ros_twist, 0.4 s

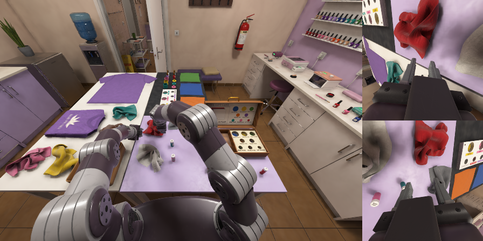R 541 76 953, 43 0 -90, 90 1 43, 57. L 580 247 865, 62 -12 -78, -77 14 -63, 35. Base. Camera 24 -4 1526, 70 -5 -71, -6 -100 0

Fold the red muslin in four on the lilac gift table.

right_twist: {linear: {x: 0.000, y: 0.000, z: 0.000}, angular: {x: 0.00, y: 0.00, z: 0.00}}
right_gripper: {position: 0.057}
left_twist: {linear: {x: 0.025, y: -0.020, z: -0.072}, angular: {x: -0.02, y: -0.10, z: 0.22}}
left_gripper: {position: 0.035}
cmd_vel: {linear: {x: 0.000, y: 0.000}, angular: {z: 0.000}}
